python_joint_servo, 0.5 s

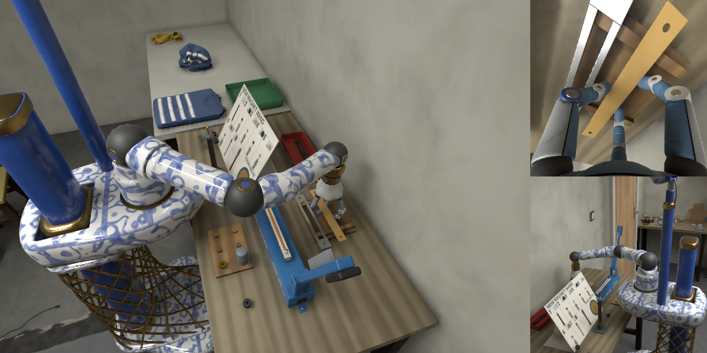R joints 48 99 86 75 -98 85 27, 611 -112 803, 0 -1 -100, 100 0 0, 49, tips 0 -20 147, 33 20 148, -32 20 148. Torso joints 584. Base. Camera 219 -726 1642, 20 70 -69, 95 -30 -2
arm.servo_j([0.846, 1.723, 1.509, 1.312, -1.714, 1.477, 0.477])
arm.gripper.move(0.049)
arm.move_thumb(0.000, -0.020, 0.147)
arm.move_index(0.033, 0.020, 0.148)
arm.move_middle(-0.032, 0.020, 0.148)
torso.move(0.584)
base.move(0.000, 0.000, 0.000)

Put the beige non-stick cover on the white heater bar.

arm.servo_j([1.098, 1.657, 1.539, 1.728, -1.672, 1.560, 0.631])
arm.gripper.move(0.034)
arm.move_thumb(0.000, -0.016, 0.146)
arm.move_index(0.031, 0.017, 0.148)
arm.move_middle(-0.031, 0.017, 0.147)
torso.move(0.585)
